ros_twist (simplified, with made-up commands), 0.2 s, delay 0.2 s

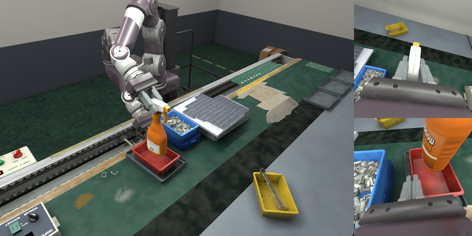R 273 475 822, -1 82 -58, 99 8 10, 5. L 324 538 1039, -7 81 -58, 100 9 0, 28. Camera 759 1053 1474, -58 -57 -58, -72 69 4

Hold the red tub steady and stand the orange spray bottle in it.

right_twist: {linear: {x: 0.000, y: 0.000, z: 0.000}, angular: {x: 0.00, y: 0.00, z: 0.00}}
right_gripper: {position: 0.000}
left_twist: {linear: {x: 0.002, y: -0.004, z: -0.072}, angular: {x: 0.00, y: 0.00, z: 0.00}}
left_gripper: {position: 0.000}
